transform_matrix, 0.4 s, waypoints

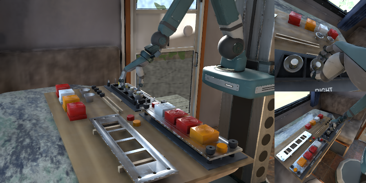R 518 -82 372, 10 18 -98, 88 -47 0, 40, tips 15 19 124, 24 74 125, 6 74 125. Base. Camera 941 862 681, -41 -86 -30, -90 43 0
matrix: 0.464 0.880 0.099 0.518 0.862 -0.474 0.178 -0.082 0.204 0.003 -0.979 0.372; gripper: 0.040; thumb: 0.015 0.019 0.124; index: 0.024 0.074 0.125; middle: 0.006 0.074 0.125
base: 0.000 0.000 0.000

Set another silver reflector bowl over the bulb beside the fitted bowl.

matrix: 0.464 0.881 0.099 0.518 0.862 -0.474 0.179 -0.082 0.204 0.003 -0.979 0.372; gripper: 0.050; thumb: 0.015 0.015 0.124; index: 0.024 0.079 0.125; middle: 0.006 0.079 0.125
